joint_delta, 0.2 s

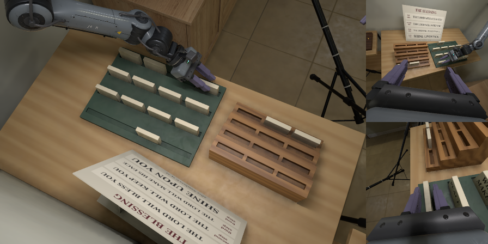R joints -19 33 -60 93 33 -12 -158, 247 -120 71, 70 29 -65, 39 -92 0, 32. L joints 60 57 -72 108 -52 20 -131, 438 115 407, -5 -78 -63, -100 2 5, 94. Torso joints 756. Base. Camera 587 -453 998, -30 19 -94, 66 75 -6

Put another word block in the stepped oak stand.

R501497499495500501500492 B500500500
